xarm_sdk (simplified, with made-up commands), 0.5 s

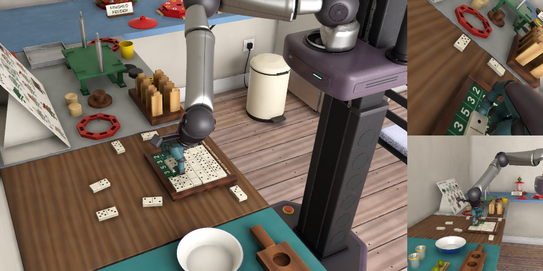R 515 -34 38, 1 1 -100, 6 -100 -1, 29, tips 16 18 107, 16 77 108, 6 45 63, -10 42 56, -22 42 51. Base. Camera 910 896 869, -38 -72 -58, -89 45 3
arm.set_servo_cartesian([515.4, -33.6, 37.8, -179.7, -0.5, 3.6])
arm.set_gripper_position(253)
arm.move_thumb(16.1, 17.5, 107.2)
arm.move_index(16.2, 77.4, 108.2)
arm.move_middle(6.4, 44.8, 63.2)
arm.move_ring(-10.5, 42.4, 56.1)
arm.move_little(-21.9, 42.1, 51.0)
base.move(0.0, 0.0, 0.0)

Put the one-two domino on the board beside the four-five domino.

arm.set_servo_cartesian([507.6, -26.9, 32.5, -179.7, -0.1, -1.3])
arm.set_gripper_position(120)
arm.move_thumb(16.5, 24.2, 105.1)
arm.move_index(17.2, 69.3, 106.0)
arm.move_middle(6.4, 44.8, 63.1)
arm.move_ring(-10.7, 42.6, 55.8)
arm.move_little(-21.4, 42.1, 50.9)
base.move(-0.1, 0.1, 0.0)
